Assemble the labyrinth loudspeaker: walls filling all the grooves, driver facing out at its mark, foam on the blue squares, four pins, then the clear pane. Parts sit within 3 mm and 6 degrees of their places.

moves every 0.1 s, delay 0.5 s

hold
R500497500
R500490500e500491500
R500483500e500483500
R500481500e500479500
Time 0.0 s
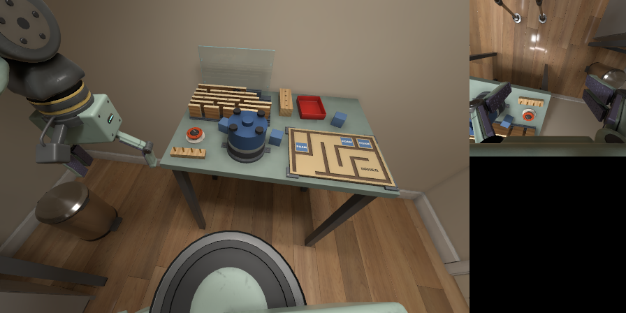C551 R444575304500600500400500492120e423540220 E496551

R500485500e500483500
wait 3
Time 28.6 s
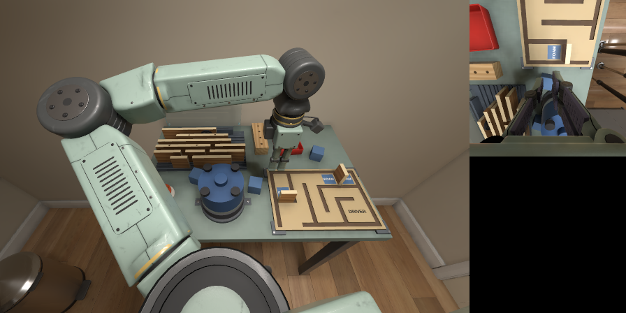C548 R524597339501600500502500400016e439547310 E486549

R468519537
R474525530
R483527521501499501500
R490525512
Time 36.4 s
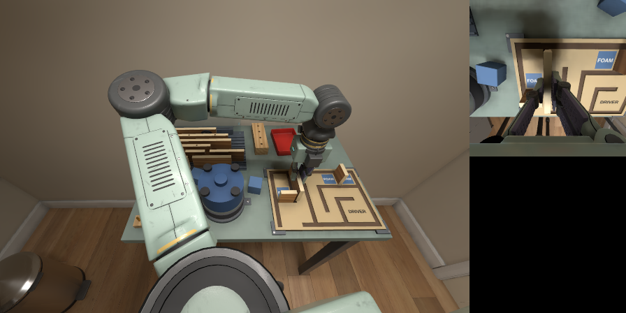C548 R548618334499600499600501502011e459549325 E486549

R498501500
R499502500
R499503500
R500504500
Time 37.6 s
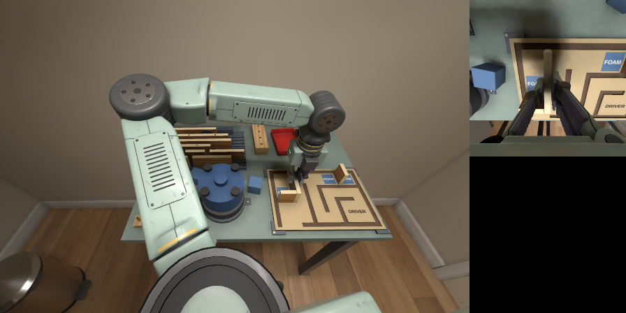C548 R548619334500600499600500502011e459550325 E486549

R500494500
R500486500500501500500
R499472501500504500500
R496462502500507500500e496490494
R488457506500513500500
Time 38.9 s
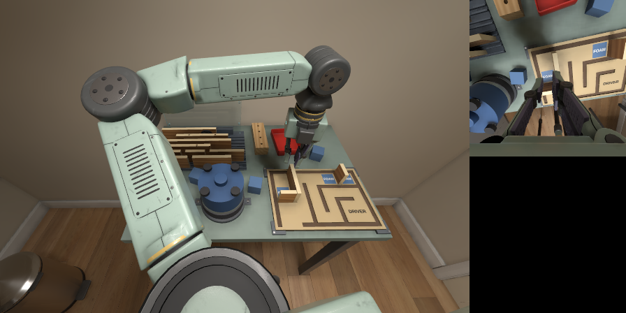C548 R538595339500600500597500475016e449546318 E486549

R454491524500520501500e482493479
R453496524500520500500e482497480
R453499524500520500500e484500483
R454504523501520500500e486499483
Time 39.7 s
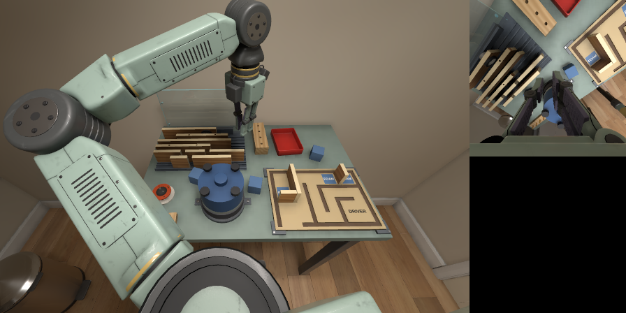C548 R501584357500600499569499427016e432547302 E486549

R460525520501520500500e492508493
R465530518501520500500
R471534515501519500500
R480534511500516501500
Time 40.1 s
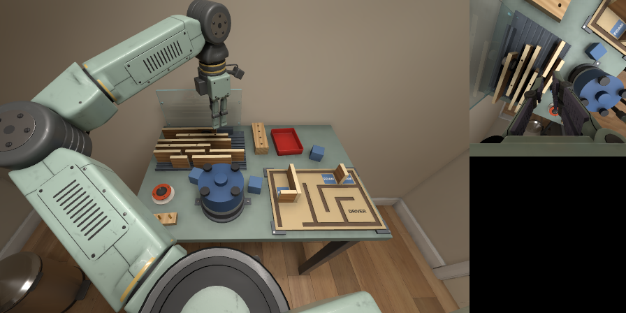C548 R480589367500600499542499409016e427550298 E486549

R489529506500513501500
R496522502
R499516500501503500500
R500507500
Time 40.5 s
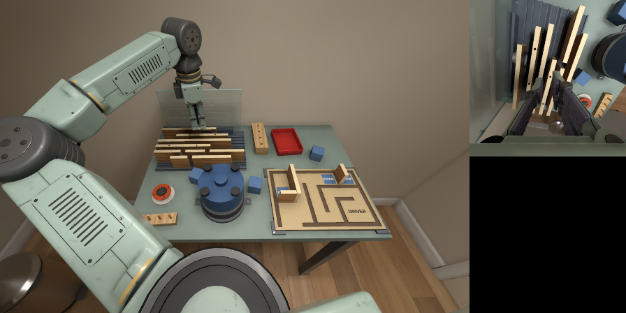C548 R467599374501600500519499402016e424556296 E486549

hold
hold
hold
hold
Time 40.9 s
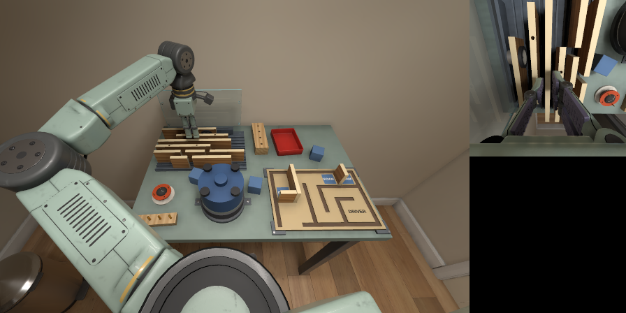C548 R462610376500600499504499400016e423561296 E486549

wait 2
R501505500
R501511500
R500517499
R499520500
R500517500
R501511500
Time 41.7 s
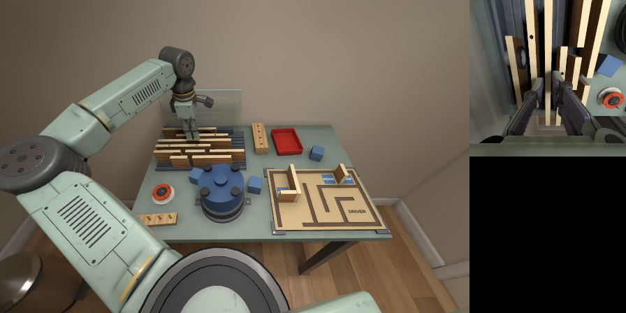C548 R462611376500600500503500400016e422562295 E486549

hold
R500502500
hold
R500500500500500500484
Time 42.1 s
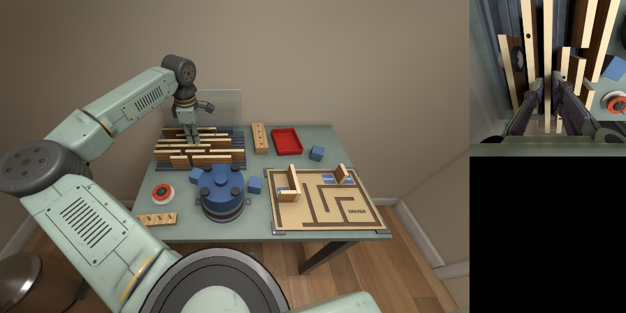C548 R462619376500600500503500400016e422565295 E486549

hold
hold
hold
hold
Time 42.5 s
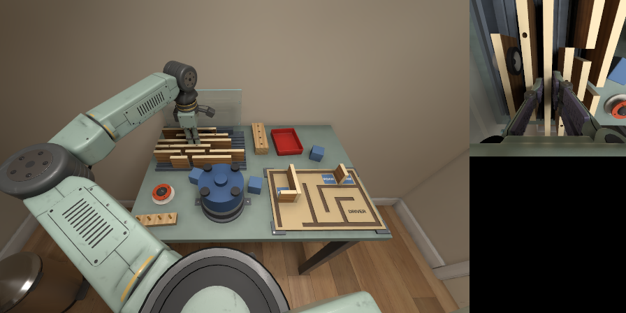C548 R463620376500600500503500400016e422566295 E486549

hold
hold
hold
hold
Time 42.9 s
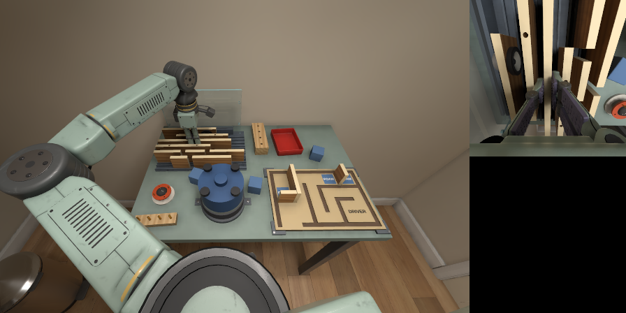C548 R463620376500600500503500400012e422566295 E486549

hold
hold
R500494500
R500485500
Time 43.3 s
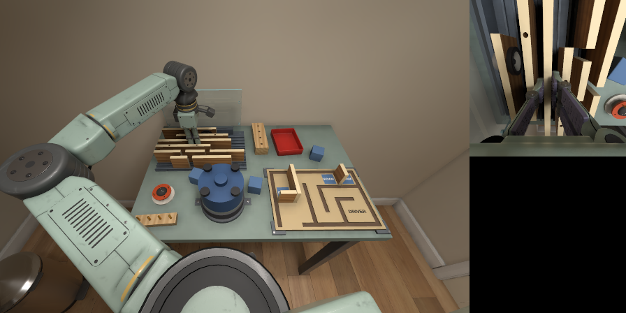C548 R463620376500600500503500400012e422566295 E486549

R500472500
R502463499
R510460497
R521463495
R536471492
R547477489
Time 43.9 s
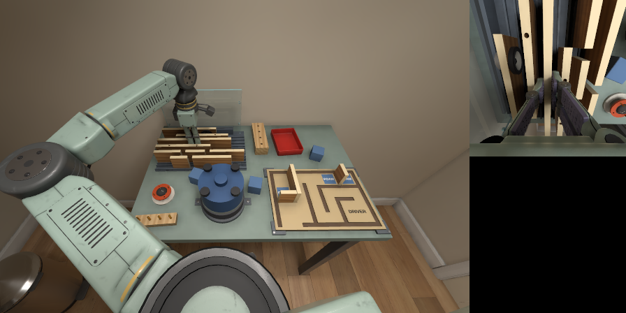C548 R463614376500600500503500400011e422563295 E486549

R553483487
R554486487
R556489486
R556490486
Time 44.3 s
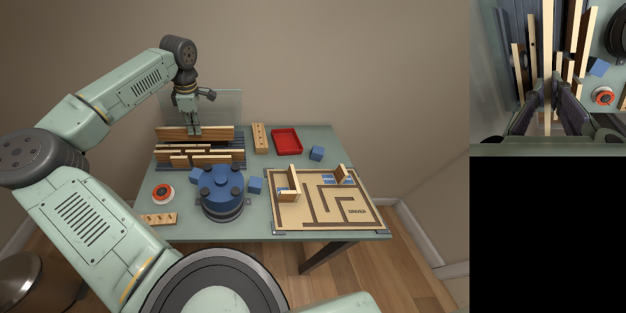C548 R468601374500600500504500400011e425555297 E486549

R556490486
R556491486
R556492486500501500500
R556494486
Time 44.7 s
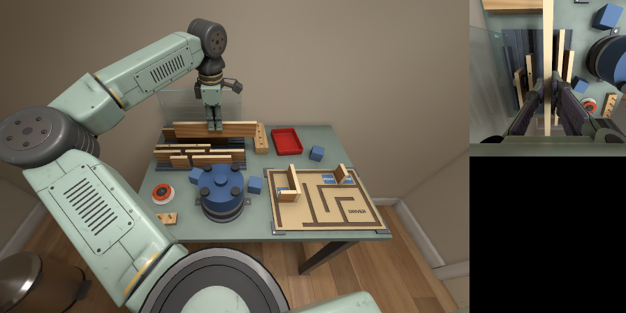C548 R490594370500600500504500400011e432550304 E486549

R556497486
R555499486
R556502486
R556504486
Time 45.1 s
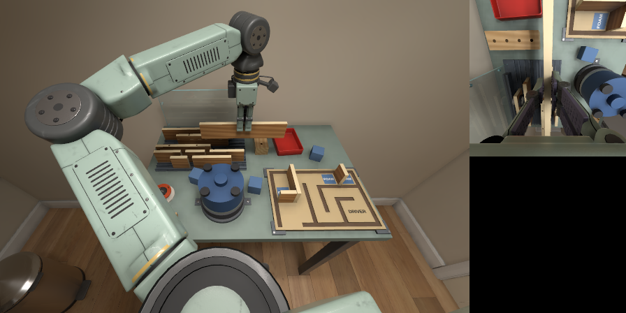C548 R516590363500600500503500400011e443545313 E486549

R556509486
R554512486
R550517487
R541521490500500499500
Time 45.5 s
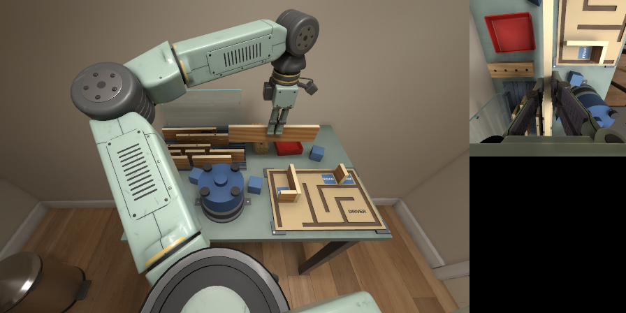C548 R539590358499600500503500400011e458542321 E486549

R527528493
R513534497
R504535499
R501532500
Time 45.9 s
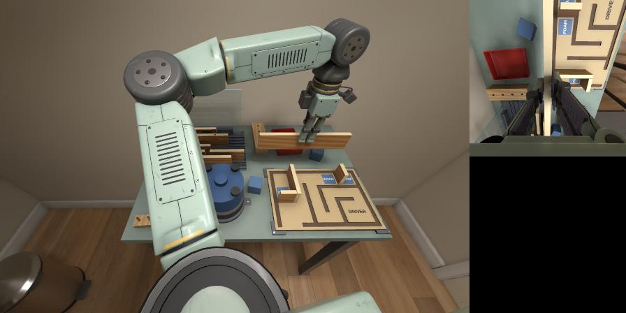C548 R559594353499600500503500400011e475542328 E486549

R500524500
R499515500
R499506500
hold
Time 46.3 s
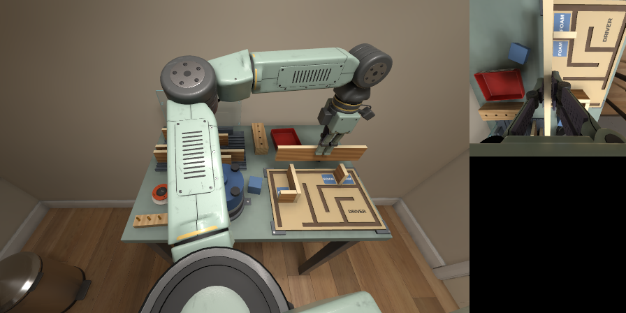C548 R569608351500600500503500400011e481547332 E486549

R500500500
hold
hold
hold
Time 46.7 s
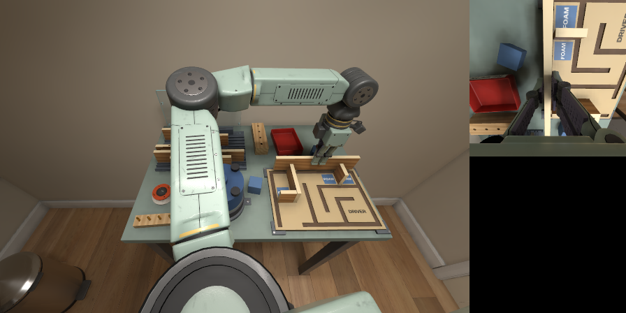C548 R569615351500600500503500400011e480551333 E486549

hold
R500504498
R500509497
R500509497501501500500
R500505498
R500501498500500500500
hold
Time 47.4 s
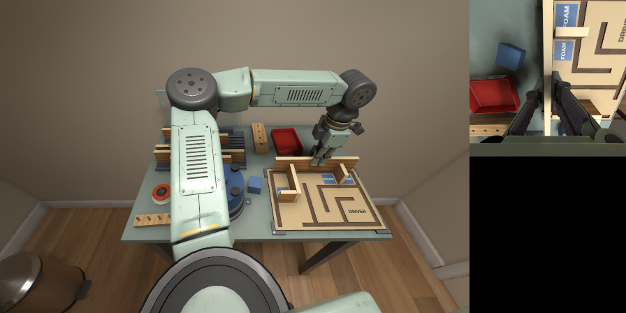C548 R569616350500600500503500400011e480551333 E486549

R501500498
hold
R500501499
R500502500
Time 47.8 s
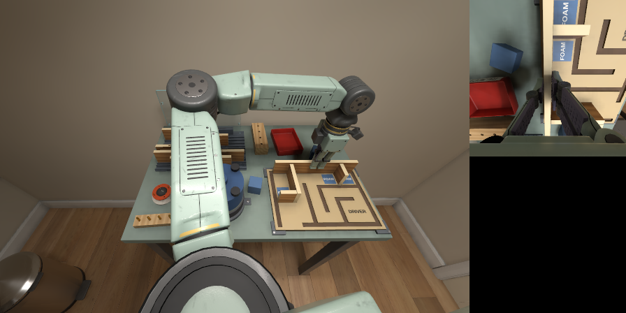C548 R569618350500600501502501400011e480552333 E486549

R500504500
R500504500
hold
R500500500
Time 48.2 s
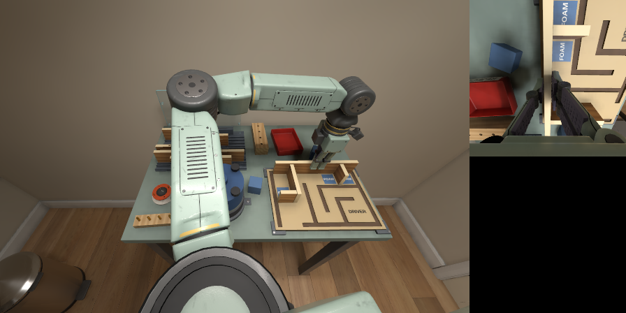C548 R569618349500600501502501400011e480552333 E486549

hold
hold
R500501500500500500510
R500501500500500500505
